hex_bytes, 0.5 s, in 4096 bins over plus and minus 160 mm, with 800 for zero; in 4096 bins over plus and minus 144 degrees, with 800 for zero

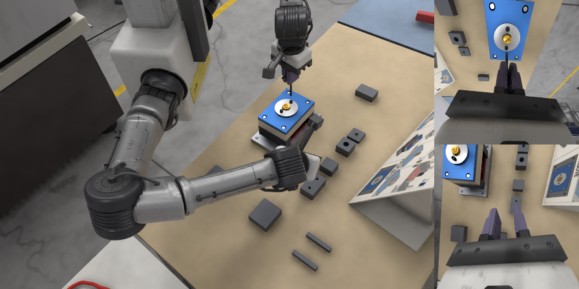R 90 788 517, 30 76 58, 89 0 -46, 26. L 89 754 766, 0 100 0, -65 0 76, 4. Base. Camera 967, -12 80 59, 99 15 0

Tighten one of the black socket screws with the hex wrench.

800800800800800800B848027F187B800800938FFF800800800
